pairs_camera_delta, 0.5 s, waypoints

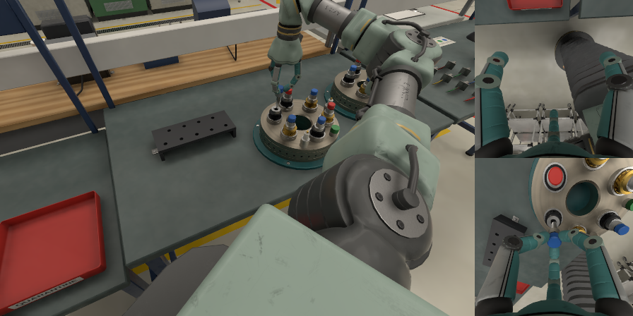R 131 -219 702, 0 66 75, 47 66 -58, 16, tips 0 -16 145, 15 8 145, -13 8 145. L -342 131 176, 0 66 75, 60 -60 53, 142, tips 0 82 147, 71 -41 147, -71 -41 147. Base. Head -53 49. Camera 583, 0 -66 -75

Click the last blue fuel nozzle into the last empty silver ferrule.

R: position x=-3 y=+12 z=+13 rotation rx=+0.2 ry=+0.2 rz=+0.1 grip=+11 thumb thumb_x=+1 thumb_y=+29 thumb_z=-19 index index_x=-35 index_y=-20 index_z=-31 middle middle_x=+35 middle_y=-21 middle_z=-33 | L: position x=-1 y=+0 z=+0 rotation rx=+0.1 ry=+0.0 rz=+0.0 | base forward=+0 left=+0 turn_left=+0.0
